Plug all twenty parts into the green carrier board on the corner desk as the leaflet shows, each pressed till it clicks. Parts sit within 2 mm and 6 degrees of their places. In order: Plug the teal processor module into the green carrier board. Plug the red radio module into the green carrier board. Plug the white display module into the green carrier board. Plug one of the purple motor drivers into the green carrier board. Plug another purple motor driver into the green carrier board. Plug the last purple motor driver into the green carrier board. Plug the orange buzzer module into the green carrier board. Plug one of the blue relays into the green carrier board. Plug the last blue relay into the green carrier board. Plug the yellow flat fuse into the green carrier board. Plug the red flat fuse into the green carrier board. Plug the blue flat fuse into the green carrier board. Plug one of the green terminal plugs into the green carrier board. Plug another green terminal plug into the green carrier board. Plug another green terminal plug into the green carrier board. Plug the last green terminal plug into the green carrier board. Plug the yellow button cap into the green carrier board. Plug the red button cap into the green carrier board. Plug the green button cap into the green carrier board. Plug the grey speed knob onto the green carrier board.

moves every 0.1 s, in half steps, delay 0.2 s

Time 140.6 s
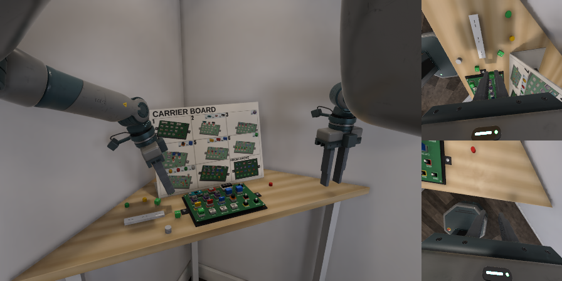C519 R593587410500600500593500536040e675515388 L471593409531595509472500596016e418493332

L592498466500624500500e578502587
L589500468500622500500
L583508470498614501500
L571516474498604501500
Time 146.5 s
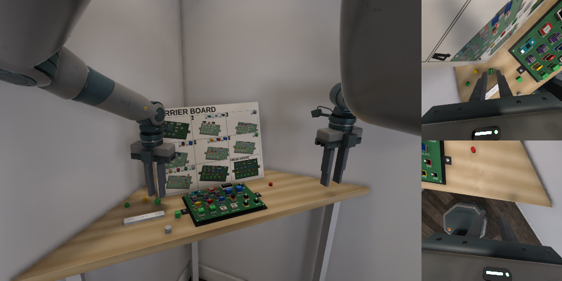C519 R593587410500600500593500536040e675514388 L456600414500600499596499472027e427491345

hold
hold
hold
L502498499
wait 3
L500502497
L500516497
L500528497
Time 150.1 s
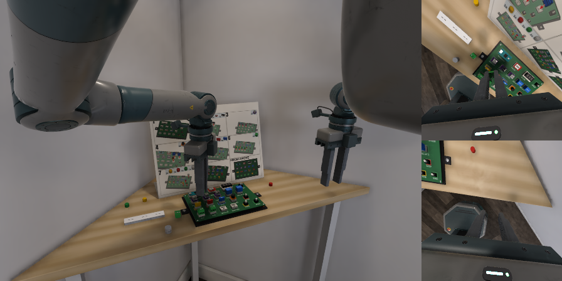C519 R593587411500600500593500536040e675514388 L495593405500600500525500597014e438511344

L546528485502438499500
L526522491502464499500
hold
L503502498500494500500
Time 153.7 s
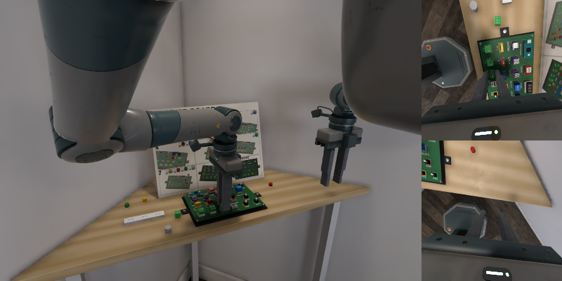C519 R593587411500600500593500536040e675514388 L510602402500600500464500593022e449523343

L495468496
L482460496500502500500
L464462495500504500500e471484492
L437474493499506498500
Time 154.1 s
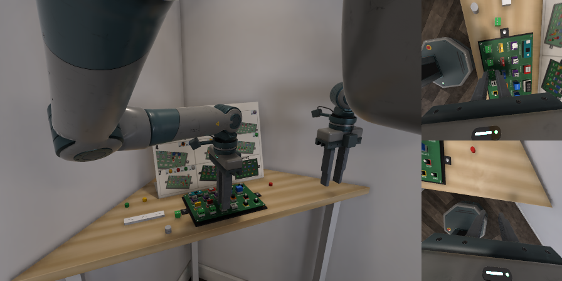C519 R593587411500600500593500536040e675514388 L510600401500600500464499593022e448522343

L412486489499510498505
L389496486500512500500
L378500484500512500500
L384510485500512500500
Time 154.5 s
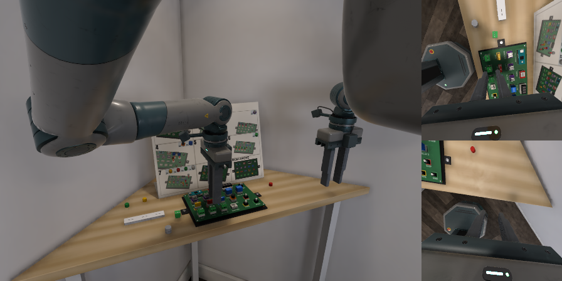C519 R593588411500600500593500536040e675514388 L501595401500600500467500594027e441519340

L398518487500510500500
L423524491500508500500
L450524493500506500500
L474518495
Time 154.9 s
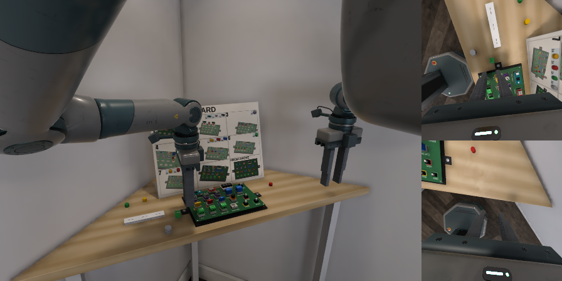C519 R593587410500600500593500536040e675514388 L482597398500600500474500597027e430515332

hold
hold
L498498497
hold
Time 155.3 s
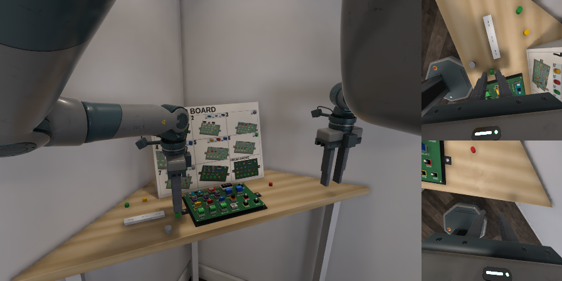C519 R593587410500600500593500536040e675514388 L475600398500600500477500597027e428515329

hold
L500500497
L502504499
L502516499
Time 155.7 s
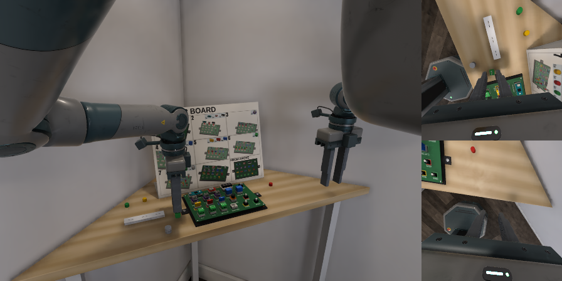C519 R593587410500600500593500536040e675514388 L475600398500600500477500597027e428515329

L500528500500498500500
L499532498
L499528498
L499518498
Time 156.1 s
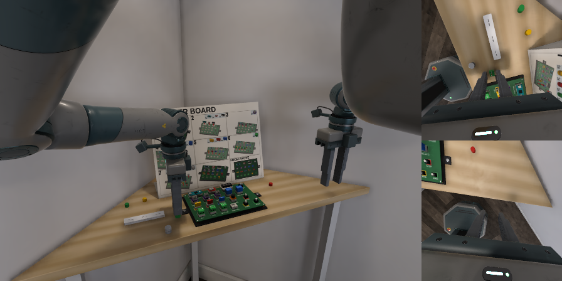C519 R593587410500600500593500536040e675514388 L475603398500600500476500597027e428516329

hold
hold
L500498497500500500473
hold
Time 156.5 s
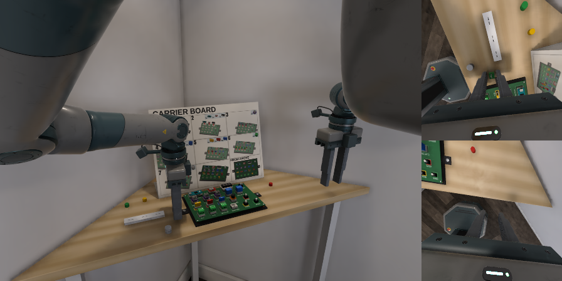C519 R593587410500600500593500536040e675514388 L475607398500600500476500597027e430517329

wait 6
L502498499
hold
hold
L502482499500496500500
L504464499500488500500
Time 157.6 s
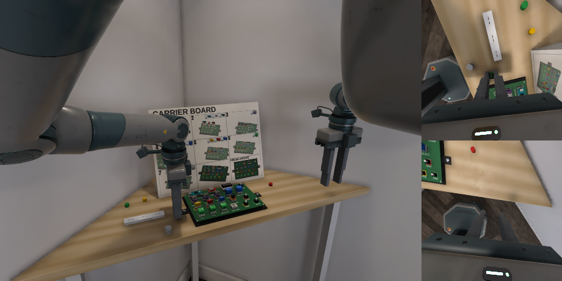C519 R593587410500600500593500536040e675514388 L475607398500600500476500597014e430517329

L511436502500470500500
L521424502500450500500
L532434503500426500500
L542458503500408500500
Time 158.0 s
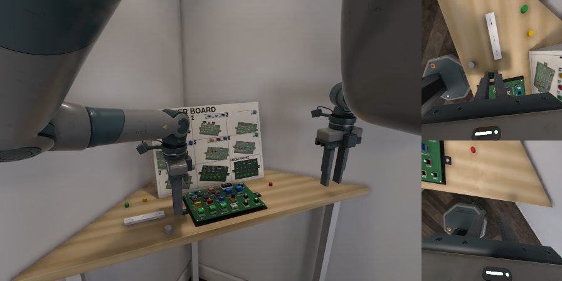C519 R593587411500600500593500536040e675514388 L476602398500600500469500595014e429516329

L549480505500394500500
L552492506500388500500
L555496506500384500500
L555498506501384502500
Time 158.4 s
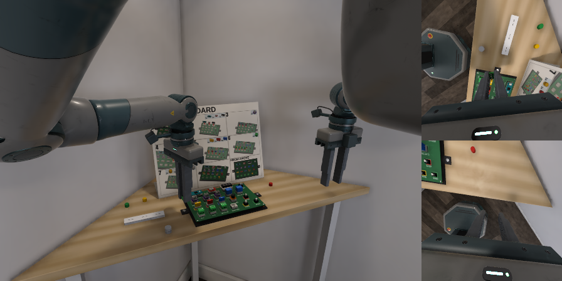C519 R593587410500600500593500536040e675514388 L482593399500600500429500570014e431518331

L555500506501384502500e563554507
L553500507501384502500e566556505
L553500507500384500500e568552504
L553498507500384500500e555532513
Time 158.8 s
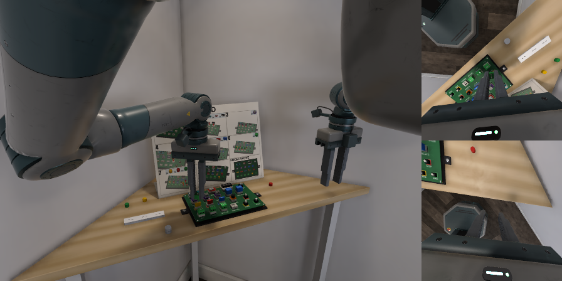C519 R593587411500600500593500536040e675514388 L491593400500600500400500510014e440526332

L554498505500384500500e547518519
L553498507501384502500e536506525
L555498506501384502500e535502526
L553498507500386500500e534498529
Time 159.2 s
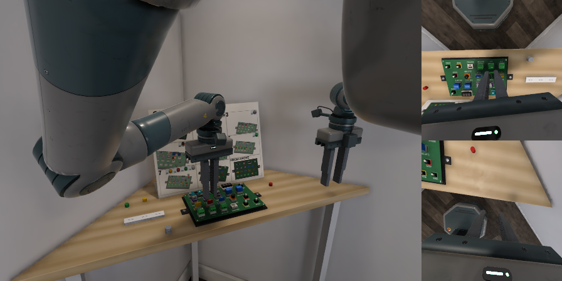C519 R593587411500600500593500536040e675514388 L500593402500600500416500445014e450533334

L555498506500386500500e532496529
L552500506502386499500e533498528
L548510504502394499500e542514516
L540518503502406499500
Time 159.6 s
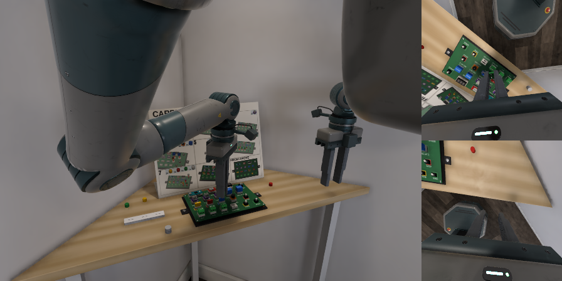C519 R593587411500600500593500536040e675514388 L510593404500600500468500405014e456533338

L528526501500428500500
L518524501500450500500
L510518500500472500500
hold
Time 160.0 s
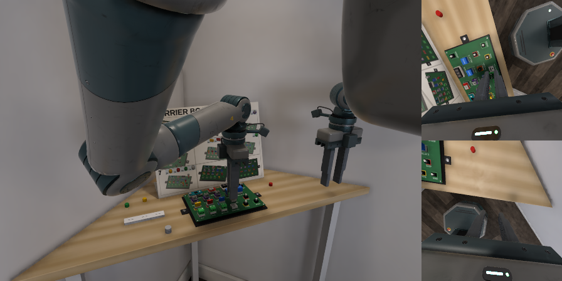C519 R593588410500600500593500536040e675515388 L517596405500600500524500403014e463536339

hold
hold
hold
L499506498
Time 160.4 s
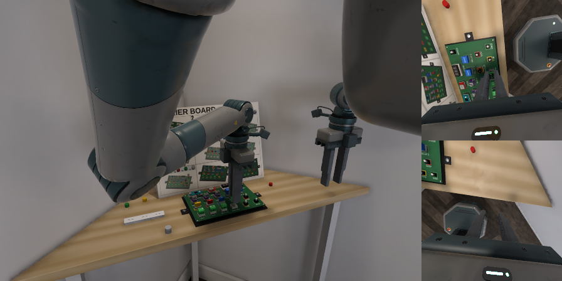C519 R593587411500600500593500536040e675515388 L518598405500600500536500407014e466538339

L499514498
L499518498
L499518496
L495514494
L492510493
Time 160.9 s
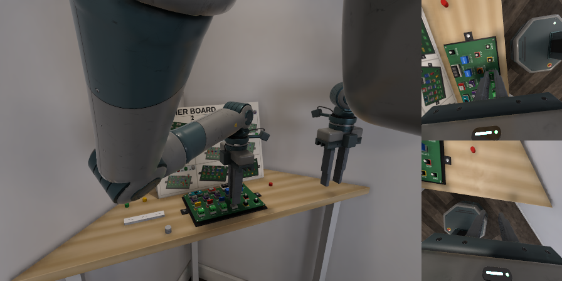C519 R593587411500600500593500536040e675515388 L518600405500600500536500407014e466539338

L492508493
L496508495
L502508496
L506510498
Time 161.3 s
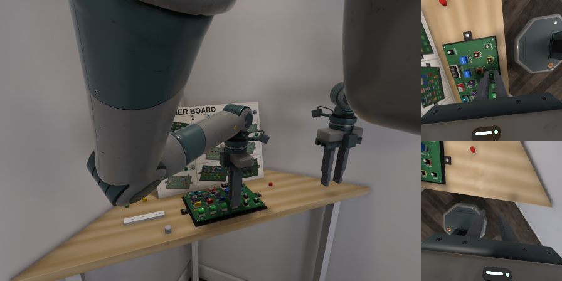C519 R593587410500600500593500536040e675515388 L518601405500600501536500407014e466539337

L505512496
L501514494
hold
hold
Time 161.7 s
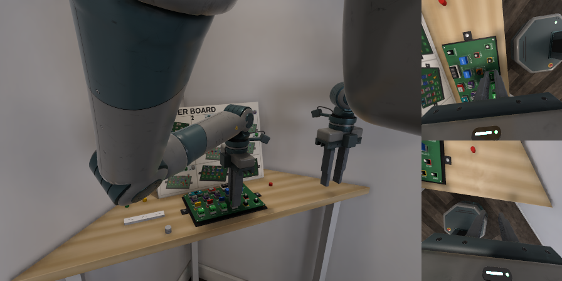C519 R593587410500600500593500536040e675515388 L518602405499600500536500407014e467539338

hold
hold
L499502496
L498496497500500500510
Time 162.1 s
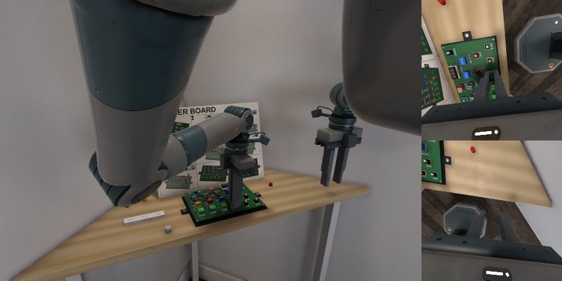C519 R593588411500600500593500536040e675515388 L518603405500600500536500407014e466539338

L498496497500500500508
hold
hold
L499494498
L496482498500504500500
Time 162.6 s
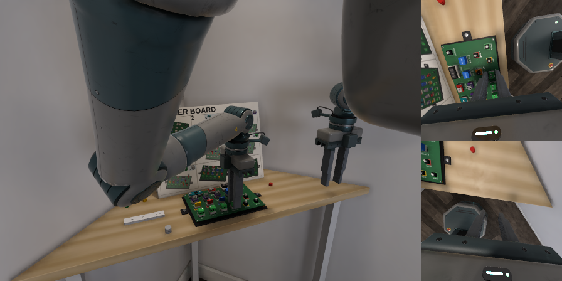C519 R593588411500600500593500536040e675515388 L518603405500600500536500407022e466539338

L490466497500512500500
L475458496500530500500
L457462492500552500500
L431474492500580500500
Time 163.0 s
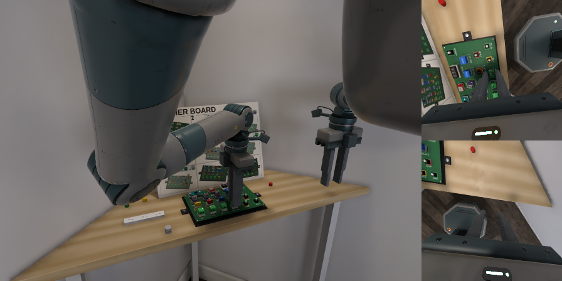C519 R593587411500600500593500536040e675515388 L518600405500600500534500406022e465539338

L413486491499602498504
L397494493497616500500
L391498492499620498500
L389498496500624500500
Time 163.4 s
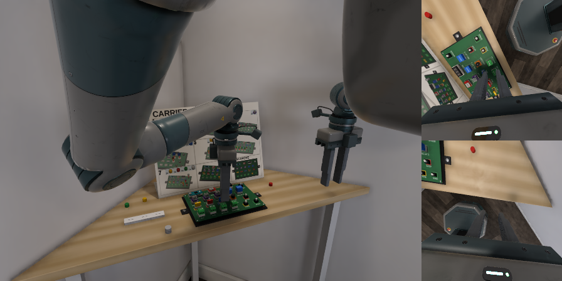C519 R593587411500600500593500536040e675515388 L508595404500600501495501400026e454532338

L388498497500624500500
L387498503500624500500
L386498505500624500500
L389498509500622500500
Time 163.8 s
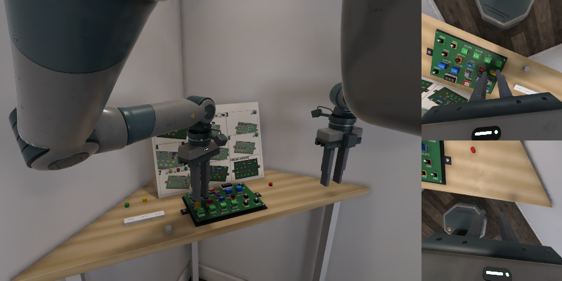C519 R593587411500600500593500536040e675515388 L490595404500600500430500428026e439522336

L391498512500620500500
L395498517500618500500
L400496523500616500500e469444506
L406496531500614500500e479446516
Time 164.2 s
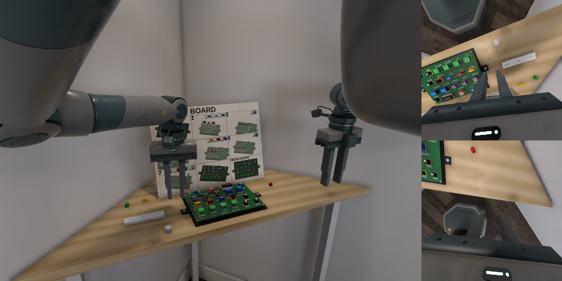C519 R593587410500600500593500536040e675515388 L471595405500600500400500491026e428512333

L409496539500614500500
L419504546500610500500
L433512551500604500500
L451522547500588500500
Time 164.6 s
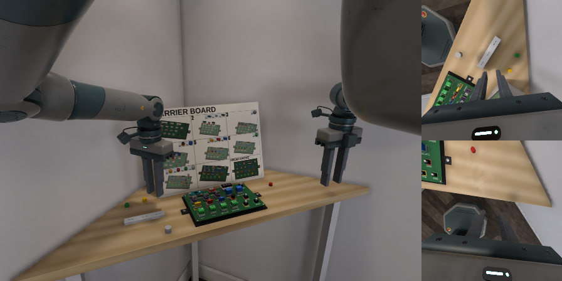C519 R593587410500600500593500536040e675514388 L455595410500600500416500555026e424503334

L468524537501564502500
L482520523501540502500
L493512510501520502500
hold
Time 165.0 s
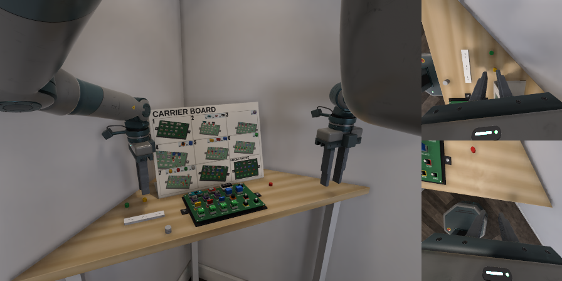C519 R593587411500600500593500536040e675514388 L445599418500600499456501590026e427501340

hold
hold
L500500497
L499506498
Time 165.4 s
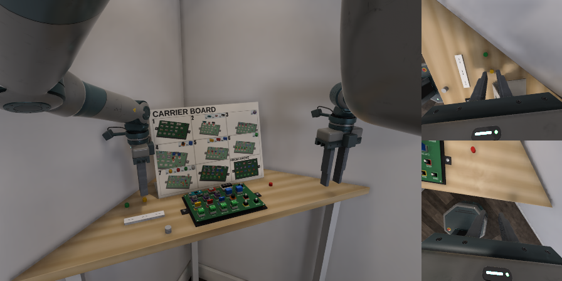C519 R593587410500600500593500536040e675514388 L444600420500600500464500593026e429502342

L499522498
L500536497
L500540497
L502532499
L500518500
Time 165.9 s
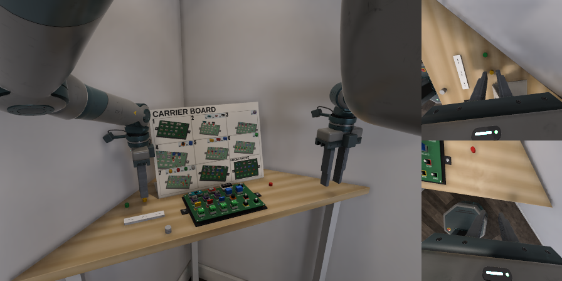C519 R593587410500600500593500536040e675514388 L444603420500600499464500593026e430503342

L500508497
hold
L500498497502500499474
hold
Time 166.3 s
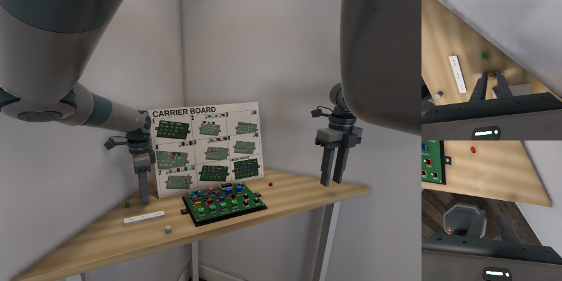C519 R593587411500600500593500536040e675514388 L444608420500600500464500593026e432506343

hold
hold
hold
hold
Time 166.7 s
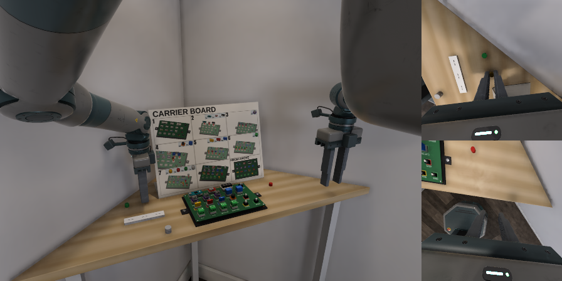C519 R593587410500600500593500536040e675514388 L444608420500600500464500593013e432506342

L501482492
L505462484
L518436464
L535424441
L564434419
L593456407
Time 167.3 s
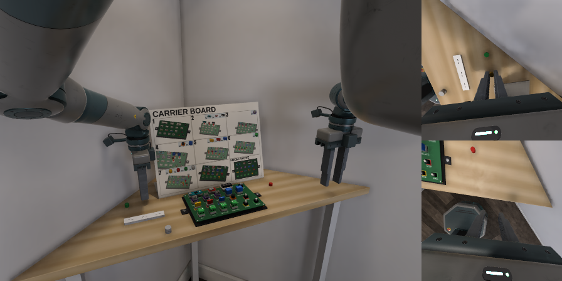C519 R593587411500600500593500536040e675514388 L445603418500600501464499593013e428503340

L628480414
L650492430
L668498456
L673498477
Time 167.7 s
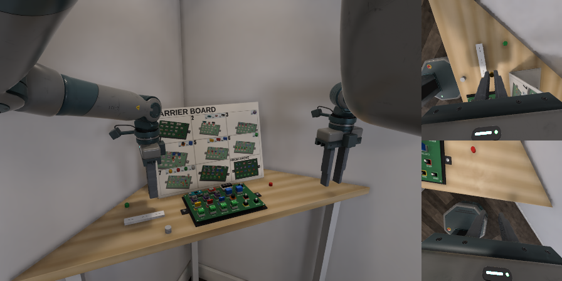C519 R593587410500600500593500536040e675514388 L459595404500600501464499593013e421500332

L673500497
L673498510
L671498524
L666498530
